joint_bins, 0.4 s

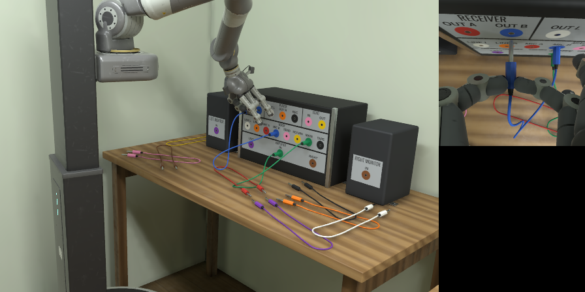R joints 52 68 61 129 70 -53 7, 581 48 226, 46 9 -88, 20 -98 0, 7, tips 0 -18 157, 30 93 177, 0 13 160, -30 93 177. Torso joints 985. Camera -419 -1528 599, 47 84 -27, 88 -48 3

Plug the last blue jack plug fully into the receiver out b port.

128 128 128 128 128 128 128 0 128 128 128 128 129 128 128 128 128 128 129 128 128
